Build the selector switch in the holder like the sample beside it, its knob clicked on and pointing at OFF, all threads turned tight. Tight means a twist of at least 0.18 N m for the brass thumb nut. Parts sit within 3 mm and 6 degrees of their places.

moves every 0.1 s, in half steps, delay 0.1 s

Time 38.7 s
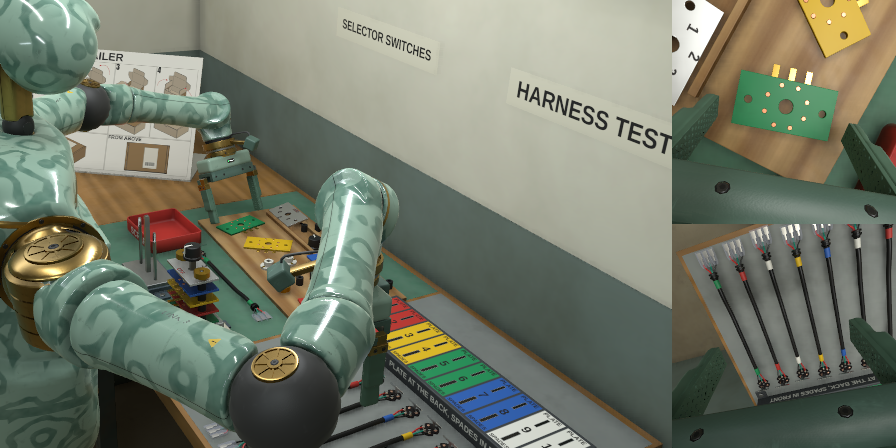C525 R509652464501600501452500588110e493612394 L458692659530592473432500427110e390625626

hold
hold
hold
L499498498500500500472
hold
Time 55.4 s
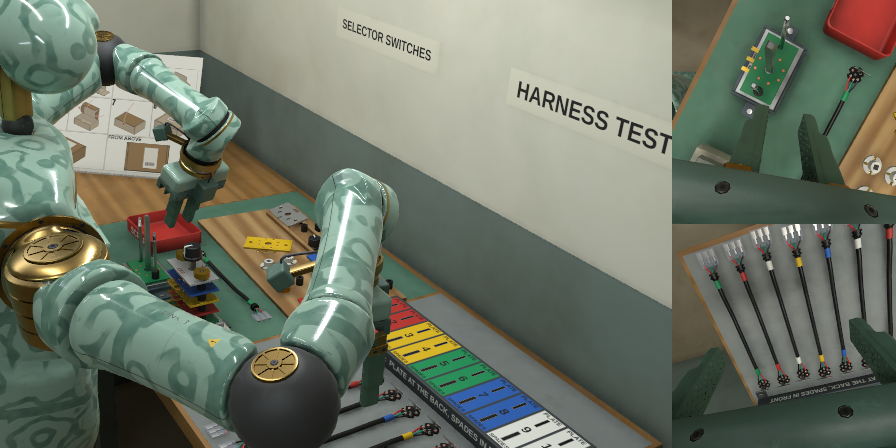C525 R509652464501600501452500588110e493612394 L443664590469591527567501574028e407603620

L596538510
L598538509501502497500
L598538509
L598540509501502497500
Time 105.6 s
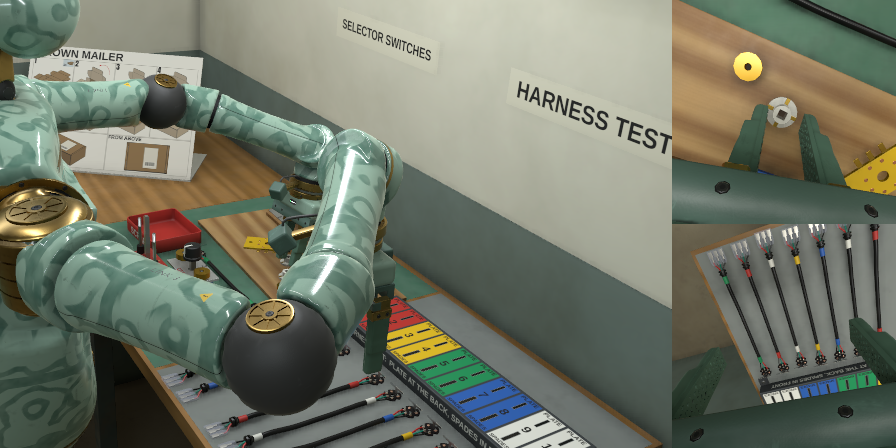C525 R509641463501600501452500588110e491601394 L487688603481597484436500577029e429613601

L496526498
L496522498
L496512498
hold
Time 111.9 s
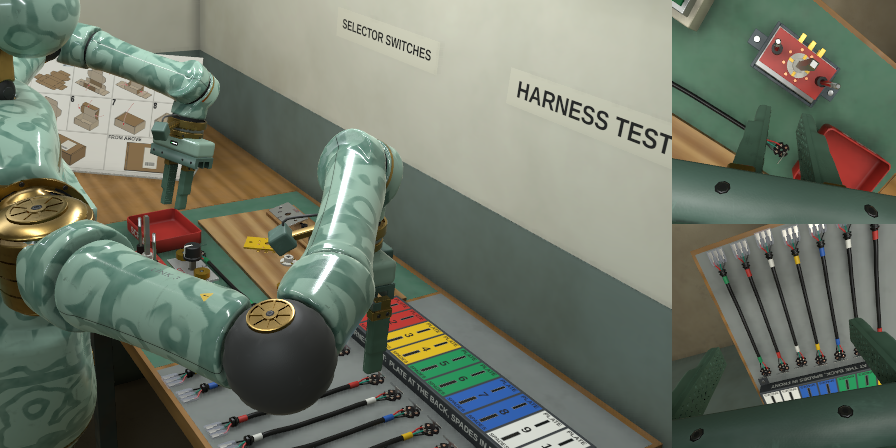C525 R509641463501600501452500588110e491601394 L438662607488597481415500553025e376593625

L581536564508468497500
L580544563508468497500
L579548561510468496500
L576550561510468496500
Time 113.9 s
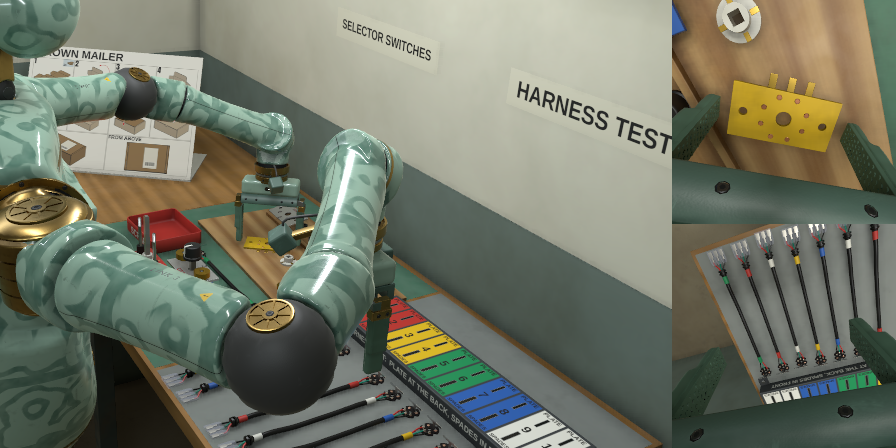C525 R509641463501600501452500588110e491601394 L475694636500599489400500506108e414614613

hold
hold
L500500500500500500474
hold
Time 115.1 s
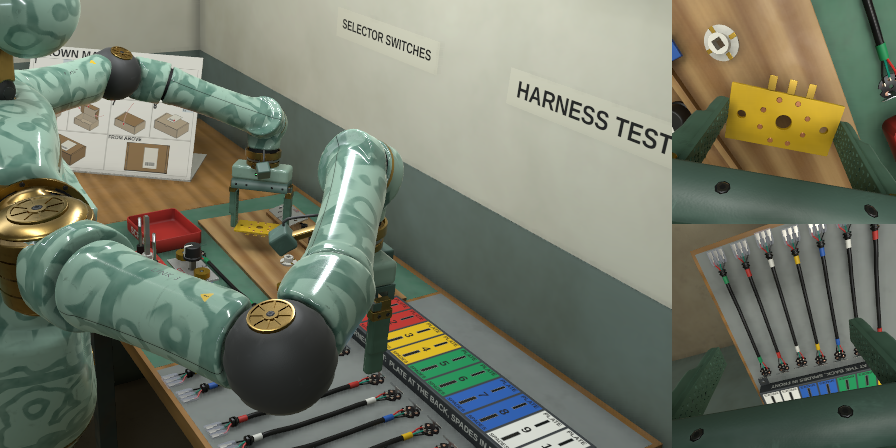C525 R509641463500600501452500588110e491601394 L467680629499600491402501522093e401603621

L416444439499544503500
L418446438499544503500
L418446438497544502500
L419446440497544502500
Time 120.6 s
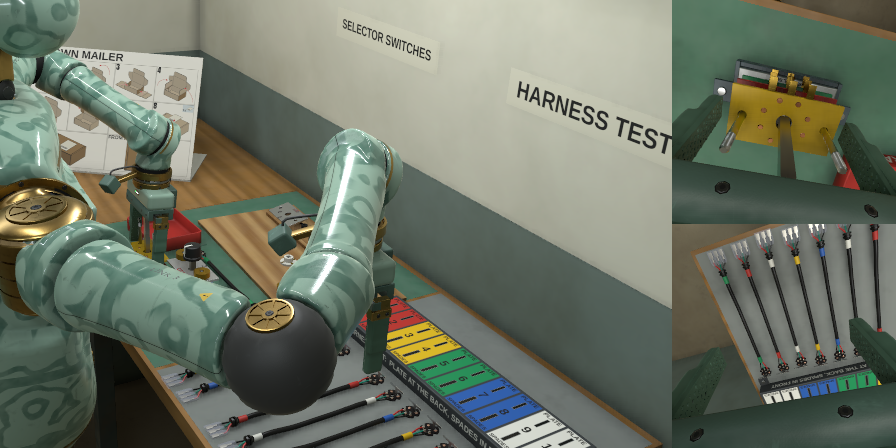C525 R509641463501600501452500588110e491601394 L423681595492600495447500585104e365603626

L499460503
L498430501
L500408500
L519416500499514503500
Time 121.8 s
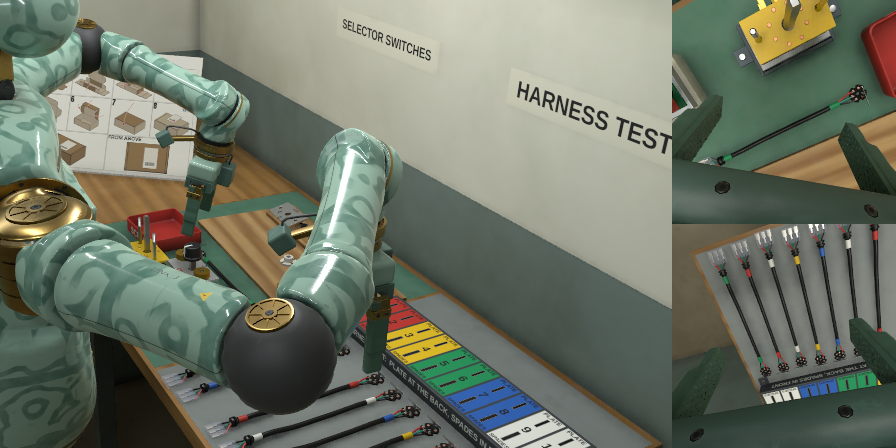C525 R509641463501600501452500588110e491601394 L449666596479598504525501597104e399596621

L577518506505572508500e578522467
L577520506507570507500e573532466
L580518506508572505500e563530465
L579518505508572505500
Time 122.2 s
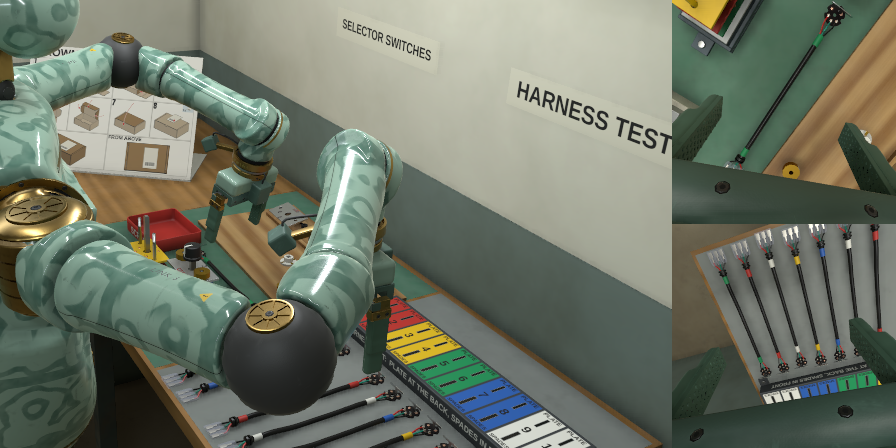C525 R509641463501600501452500588110e491601394 L466670597478596519569502572104e414602613

L579518505509572504500
L580520503510572501500
L583520504512572500500
L583518504512572500500
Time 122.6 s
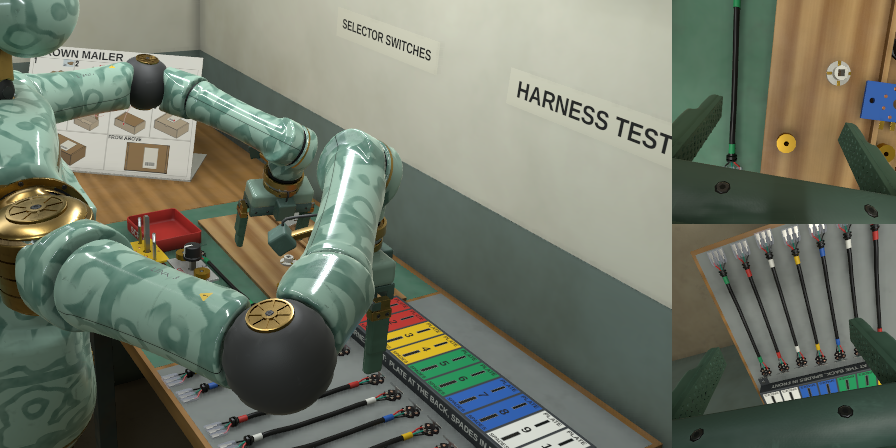C525 R509641463501600501452500588110e491601394 L482674598489594533596501528104e424609606

L585518503511572498500
L585518503511572495500
L585518500511572495500
L587518499510572494500
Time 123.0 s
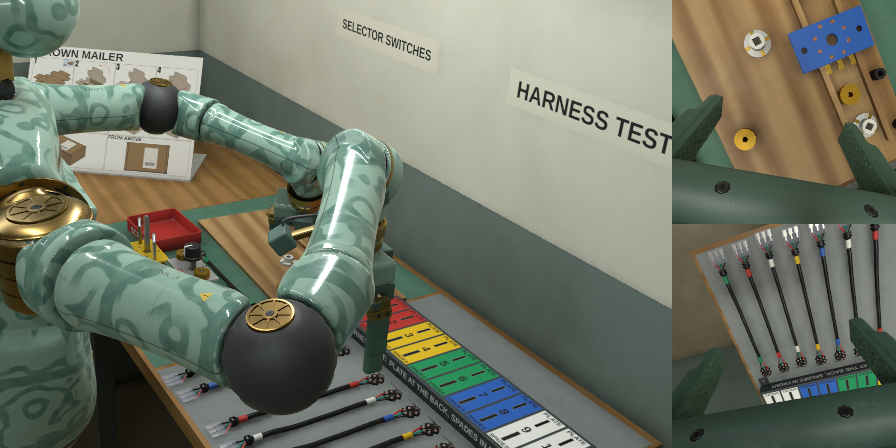C525 R509641463501600501452500588110e491601394 L500678598508591541597501477104e429617600

L586518497509572492500
L588518496510572489500
L592518496510574489500
L588516496505562490500
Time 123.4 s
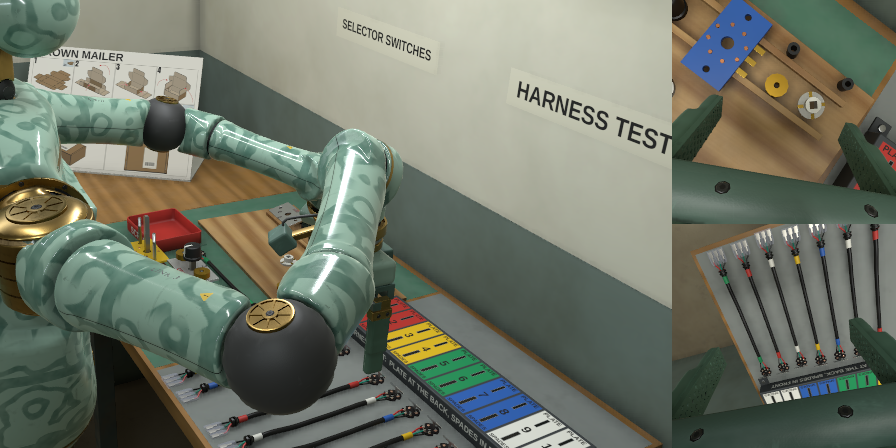C525 R509641463501600501452500588110e491601394 L518682597532588536574501432104e432623595

L576516497505542492500
L554510499503524493500
hold
hold
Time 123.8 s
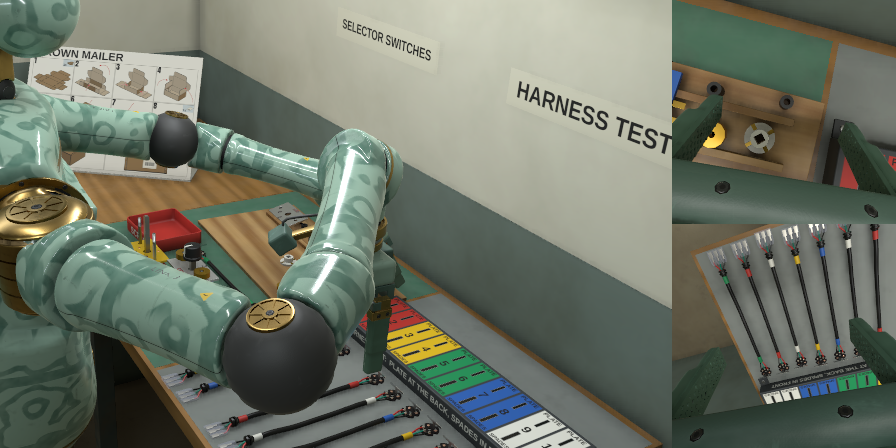C525 R509641463501600501452500588110e491601394 L531685596543586528553500415104e436625588

L499498503
hold
hold
L507508503500500500460
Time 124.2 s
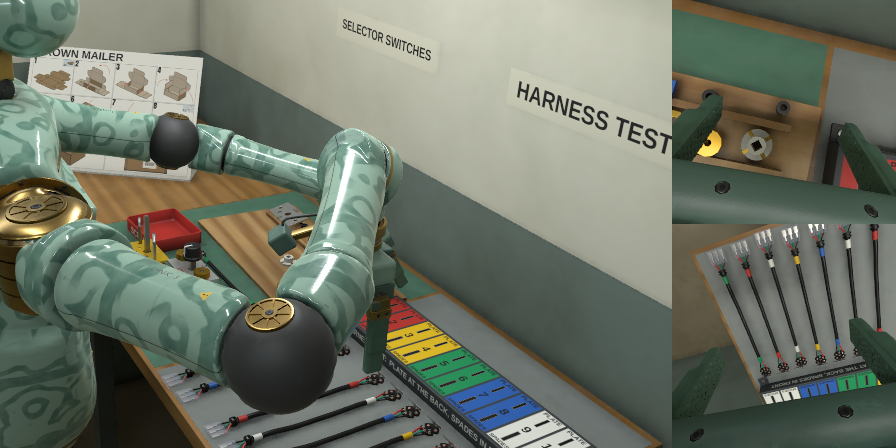C525 R509641463501600501452500588110e491601394 L532685597545585527552500415104e436625587

L511518507500500500460
L511524507500500500460
L511524507501500497460
L511524507501500497466
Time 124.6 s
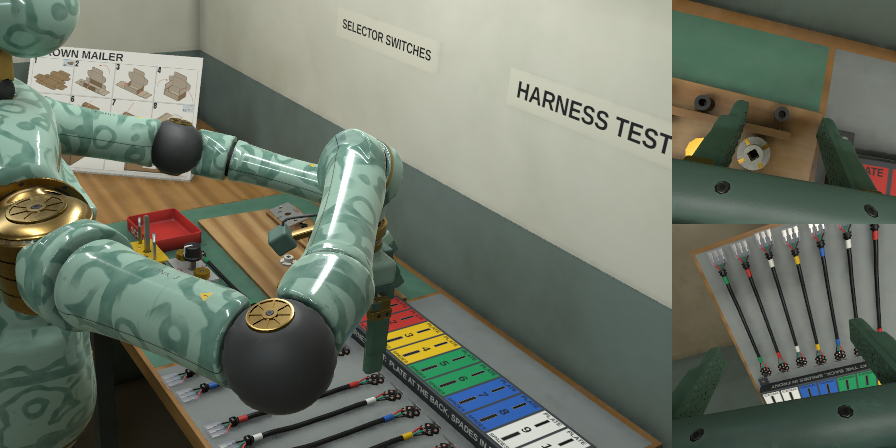C525 R509641463501600501452500588110e491601394 L534689598544585527552500415047e439627581

L508522505
L504512502
hold
hold
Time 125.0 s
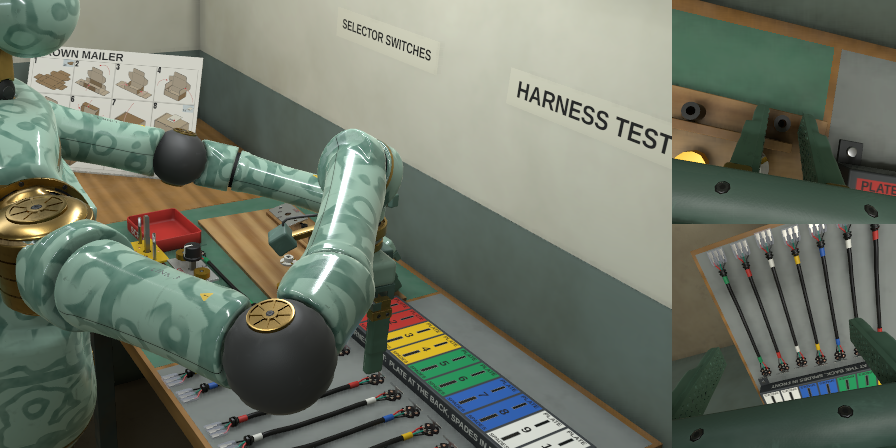C525 R509641463501600501452500588110e491601394 L535693599545585527552500415027e441628577

hold
L500498500500500500482
hold
hold
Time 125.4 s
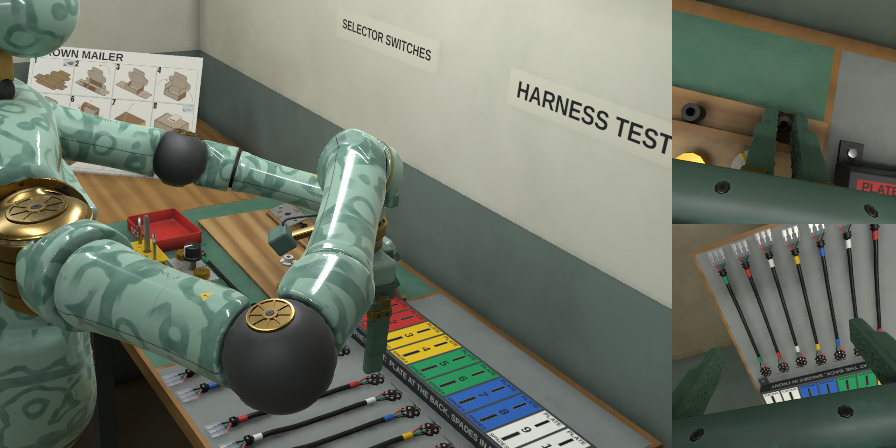C525 R509641463501600501452500588110e491601394 L535693599545585527552500415013e441628577

hold
L497484499500498500496
L494458499500498500504
L478434500501488502500e481466559
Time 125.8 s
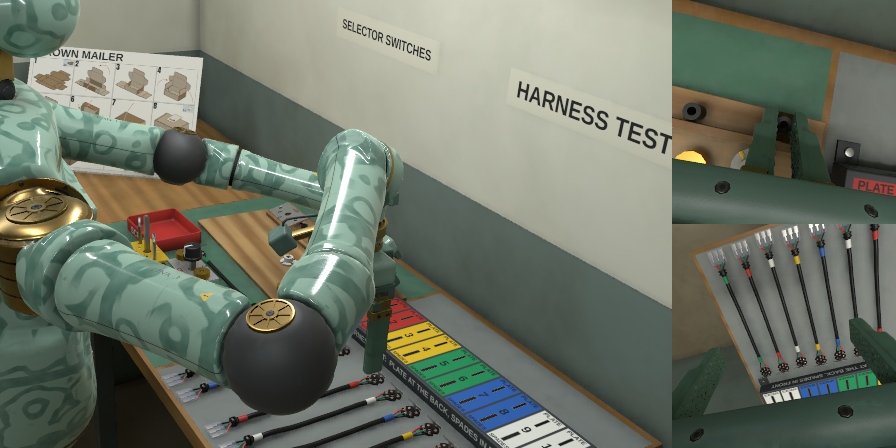C525 R509641463500600501452500588110e491601394 L535689599545585528553500415013e440627580

L450424499501470502500e466456576
L418432498500456500500e461460580
L398448496498446501500e459468569
L388462495499442503500e462476552
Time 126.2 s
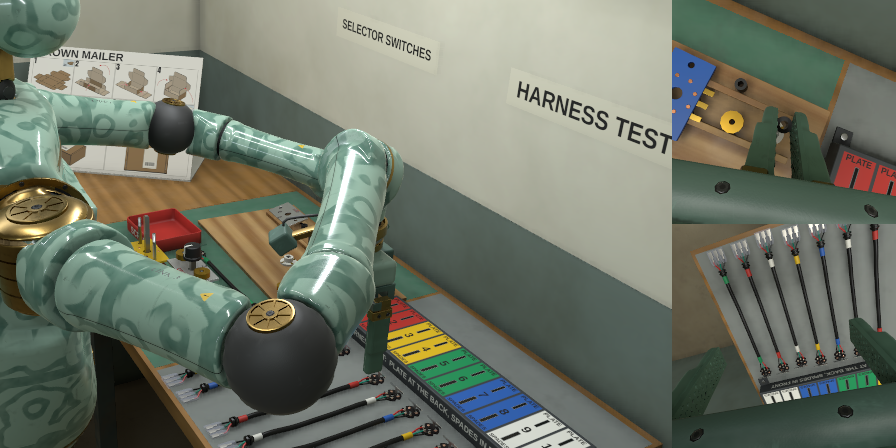C525 R509641463500600501452500588110e491601394 L521675598537584539574499433013e432619596

L384468496499440503500e470472543
L384468496499440503500
L383470494499440503500
L381468492500440504500
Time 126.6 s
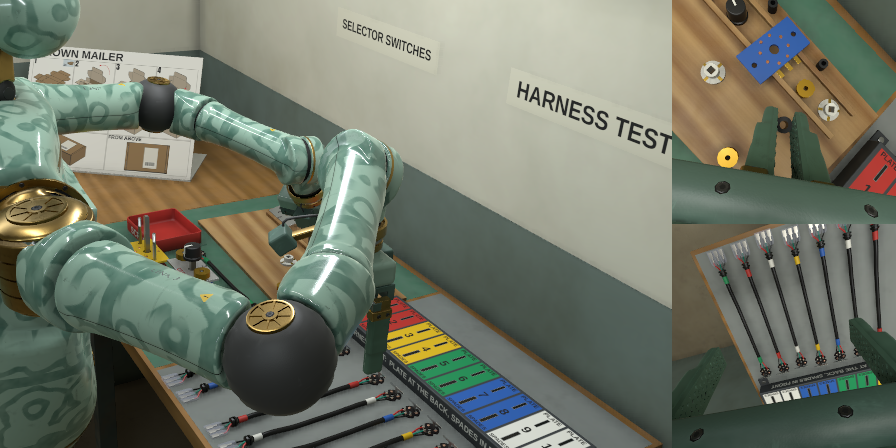C525 R509641463500600501452500588110e491601394 L497668597518585550595498469013e425612605

L381468492500440504500
L383466491500440504500
L382468490499438503500
L381468488499438503500
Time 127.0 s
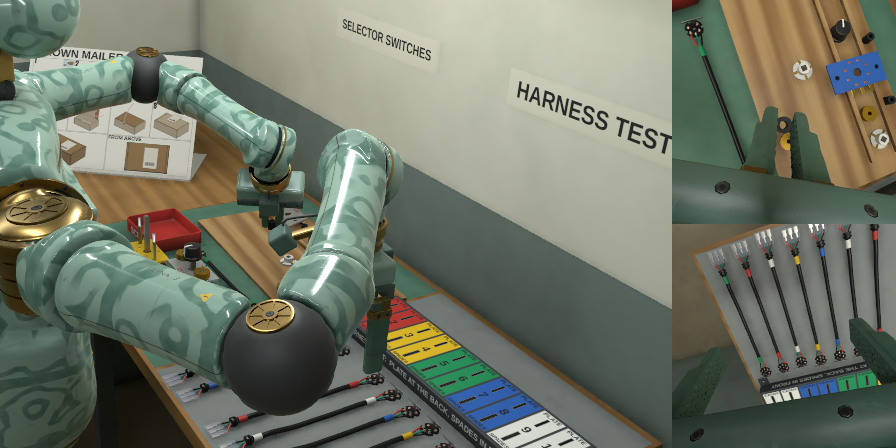C525 R509641463500600501452500588110e491601394 L473662595496585553599499510013e420599609

L381470488499438503500
L380474486499440503500
L379482485499440503500
L379488485499442503500
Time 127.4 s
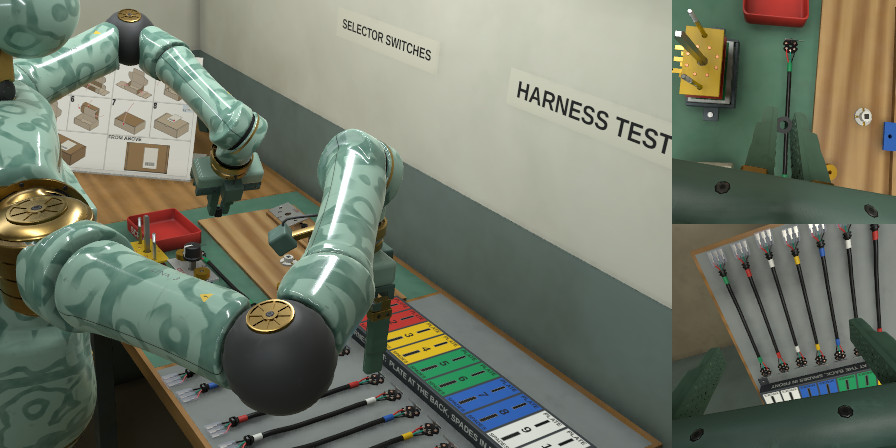C525 R509641463500600501452500588110e491601394 L449657592475585546587499550013e412585611

L382494485498446504500
L400504485498458504500
L433516488499476503500
L465518494500490500500
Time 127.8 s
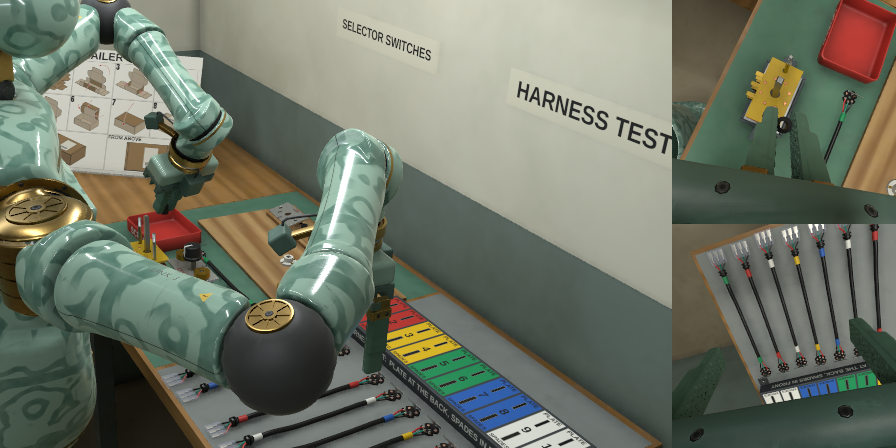C525 R508641463501600501452500588110e491601394 L429658589462585536569500572013e403580615

L486510497500496500500
hold
hold
hold
L499510498
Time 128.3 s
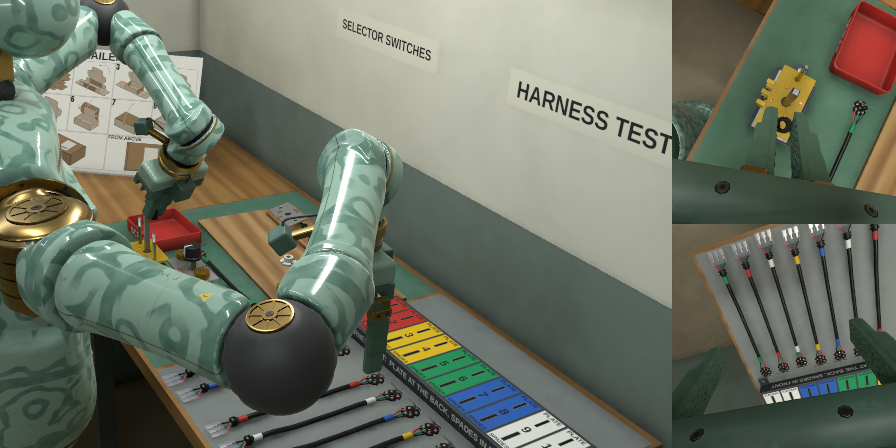C525 R509641463501600501452500588110e491601394 L428659589461585536568500574013e403581615

L499524498e506522506
L497532499e507532507
L499532498
L499530498
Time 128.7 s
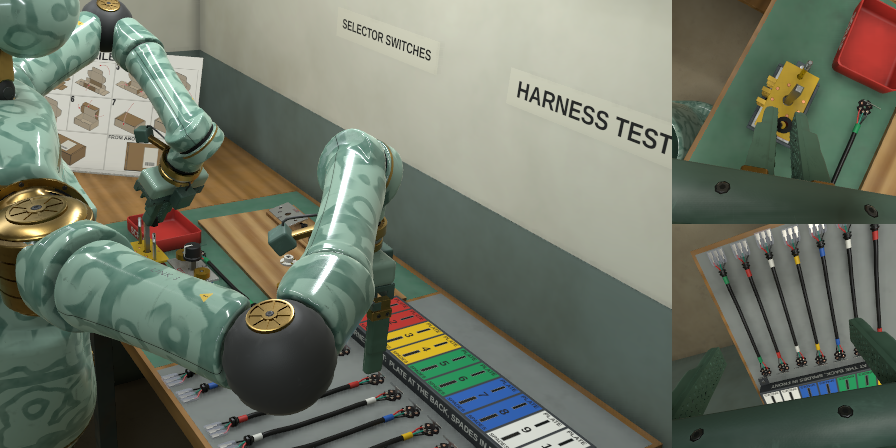C525 R509641463501600501452500588110e491601394 L427664589461585536568500574013e404586616

L499530498
L500540500
L500552500
L499550498
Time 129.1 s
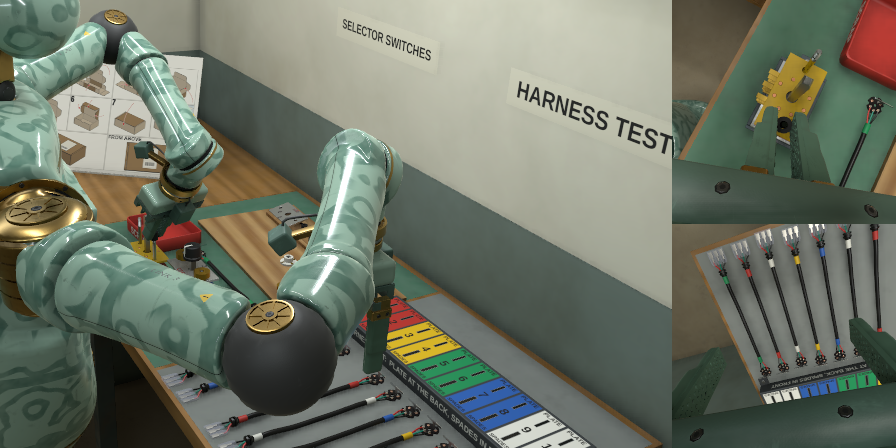C525 R509641463501600501452500588110e491601394 L427672588461585536568500574013e407593616

L497540499499500498500
L497522499
L500508500
L500500500
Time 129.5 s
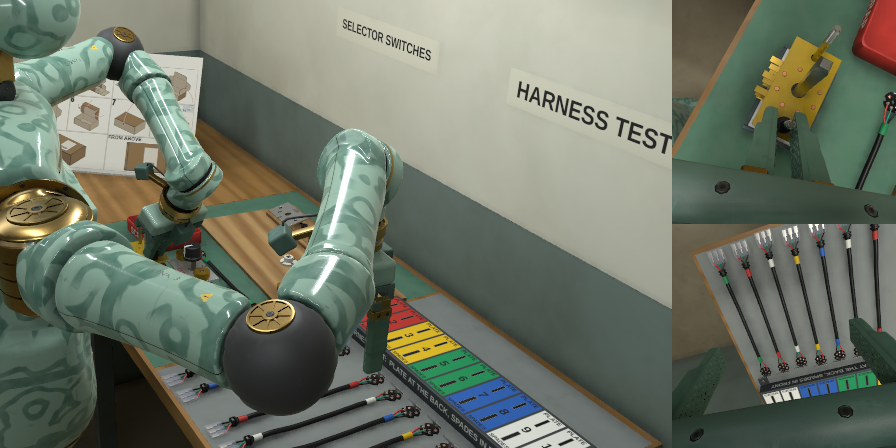C525 R509641463501600501452500588110e491601394 L427679588461585535568500574013e408597617

hold
L499500498500500500515
hold
hold
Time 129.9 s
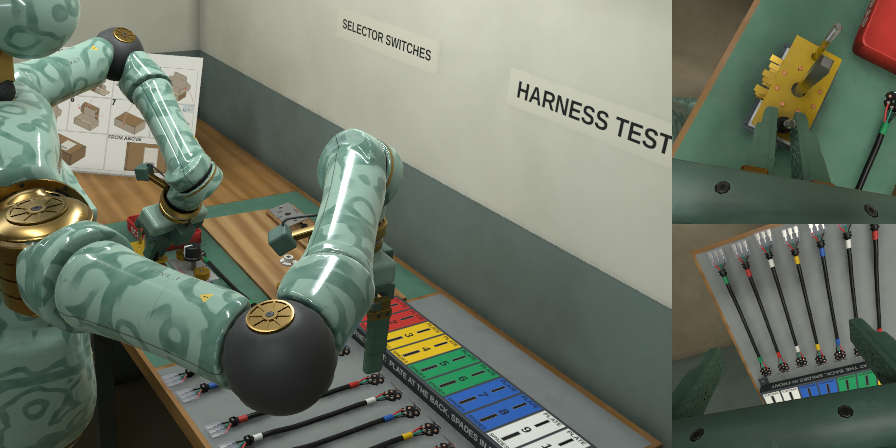C525 R509641463501600501452500588110e491601394 L427679588461585535568500574028e408597617

L498498501
L498494501
L498474501
L501446502
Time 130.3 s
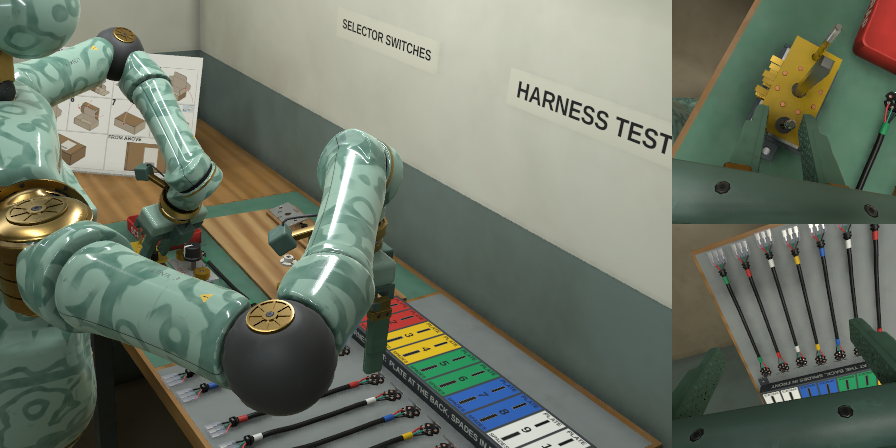C525 R509641463501600501452500588110e491601394 L427678588461585535568500574028e407595617

L501420502500502500500
L508410505500506500500
L542438514501520502500e502464489
L579476523501538502500e527504487
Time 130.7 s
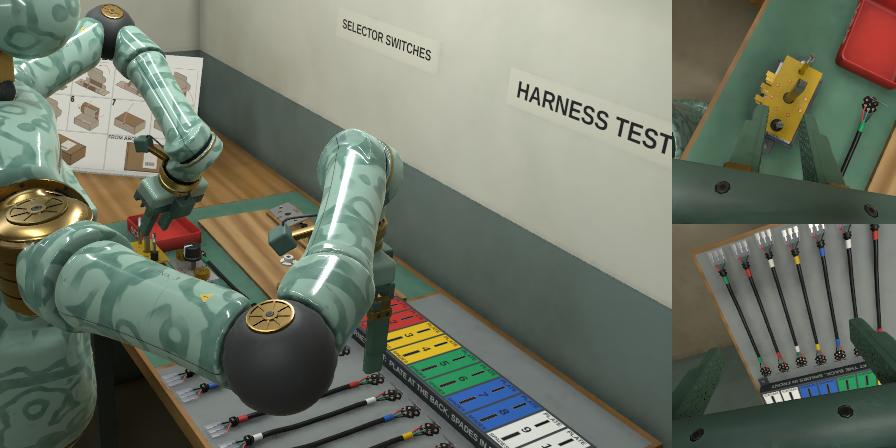C525 R508641463501600501452500588110e491601394 L429662589463586536570500571028e404584615

Re500504500 L599510529499554503500e537538491
L608524531500562500500
L608530531499564498500
L608532528501566497500
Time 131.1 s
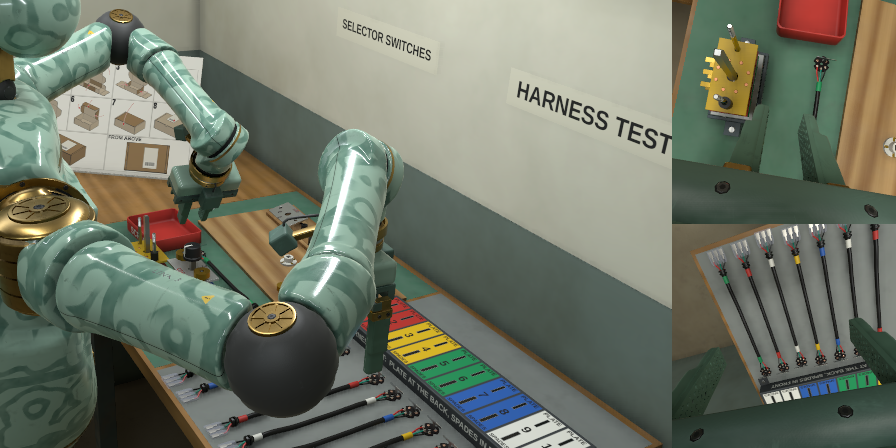C525 R509641463500600501452500588110e491602394 L447663595475585546589501545028e410590614

L610532527501566497500
L610532525501566497500
L609530526501566497500
L609530526501566497500
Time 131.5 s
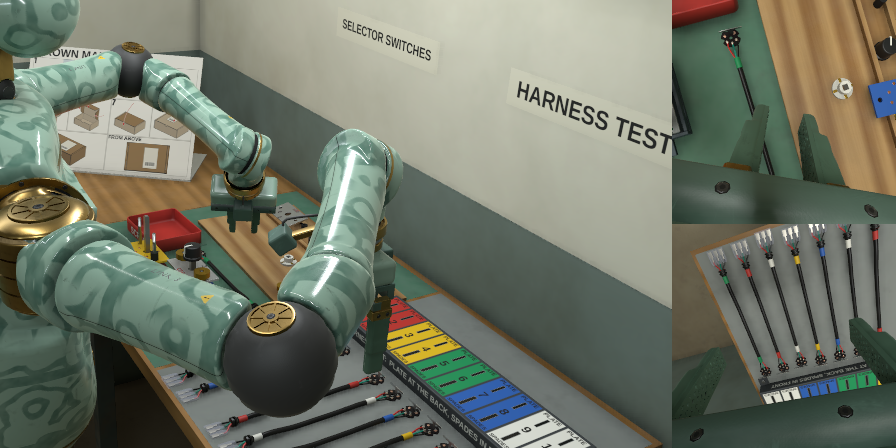C525 R509641463501600501452500588110e491602394 L472671601502585552600501495028e414608613

L610530525501566497500
L609532523501566497500
L608532521499568498500
L607530520498568497500
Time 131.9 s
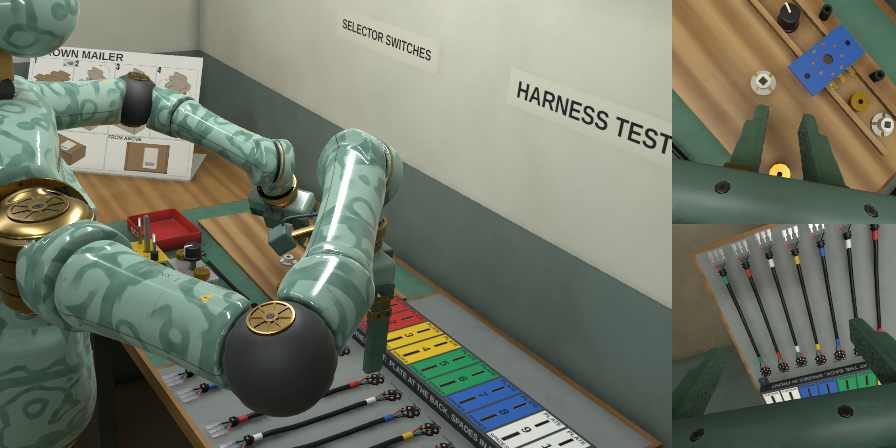C525 R509641463501600501452500588110e491602394 L494677607524586546587501451028e417618611

L607528520500564496500
L603528520500558496500
L586526516501544497500
L563518514501526497500
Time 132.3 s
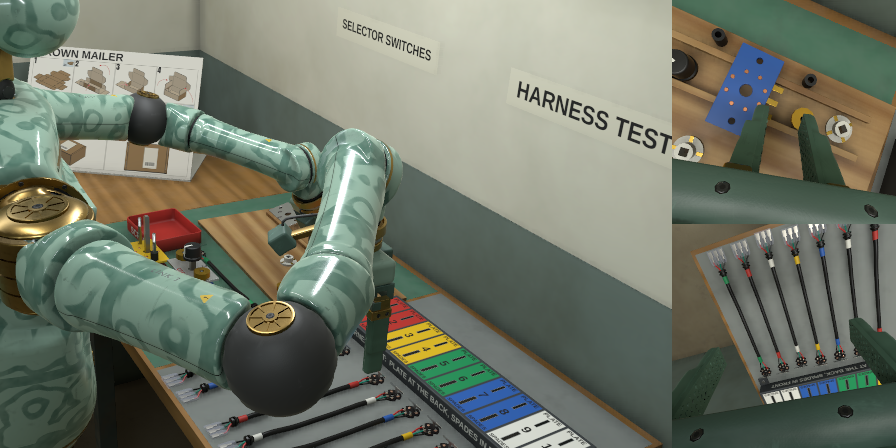C525 R509641463501600501452500588110e491602394 L516683611541586530559500419028e424623603

L536510508501512497500
hold
hold
hold
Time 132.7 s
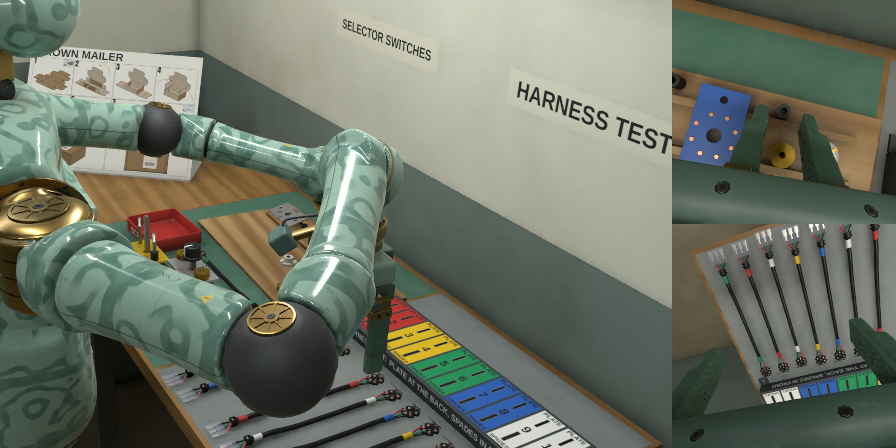C525 R509641463501600501452500588110e491602394 L522685612544586527552500415028e427624600

hold
L508516505502500499500
L517530508
L519536507501500497500
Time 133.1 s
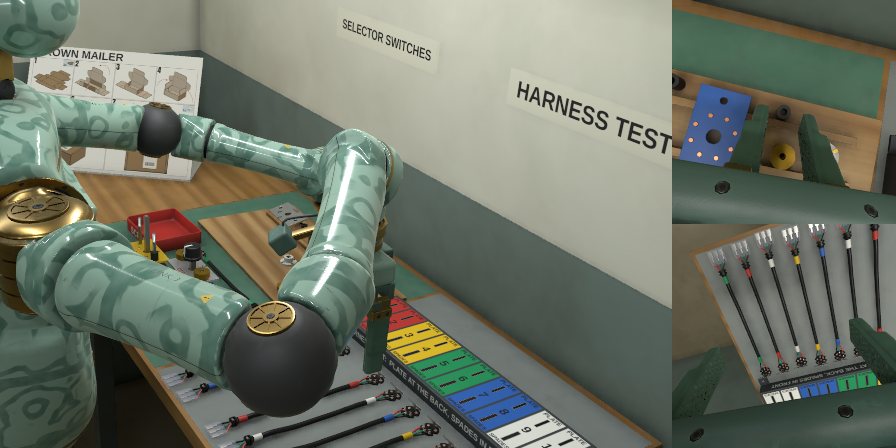C525 R508641463501600501452500588110e491602394 L523687613544585527552500415028e429626597

L513532506
L505520504
L503506501
hold
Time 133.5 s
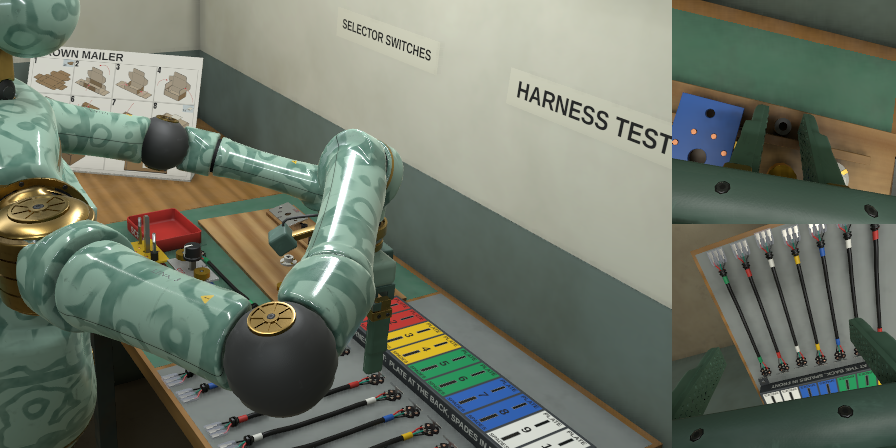C525 R509641463501600501452500588110e491602394 L526693614545585527552500415028e431629594

hold
L498498501500500500482
hold
hold
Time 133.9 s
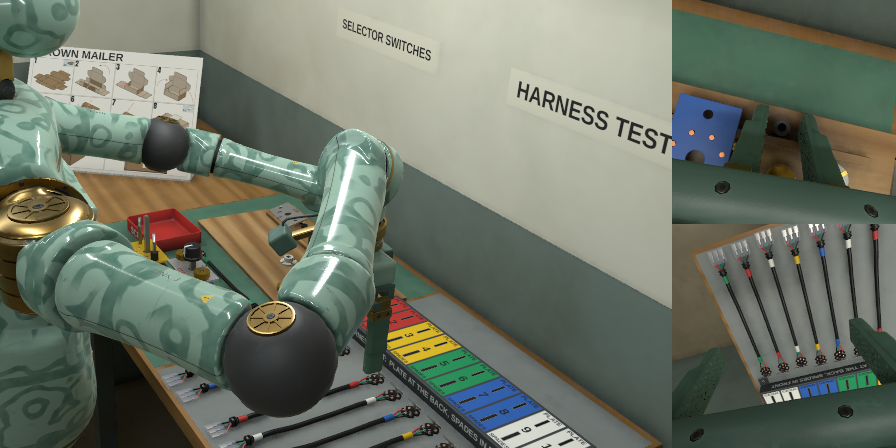C525 R509641463501600501452500588110e491602394 L526693614545585528552500415013e431629594

L499500498500500500495
hold
hold
L500494500
L497472499500498500500
